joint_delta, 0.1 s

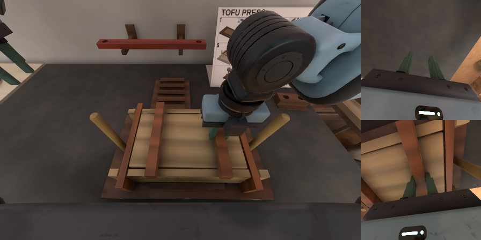R joints 139 33 -89 127 104 -89 95, 381 -99 120, 0 1 -100, -1 -100 -1, 24. L joints 142 64 -83 93 99 -112 -60, 509 416 212, -1 -1 -100, -100 2 1, 40. Torso joints 267. Base. Head 0 55. Camera 228 0 406, 57 0 -82, 0 -100 0

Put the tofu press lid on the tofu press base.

R500502501504495504503520 B500500500
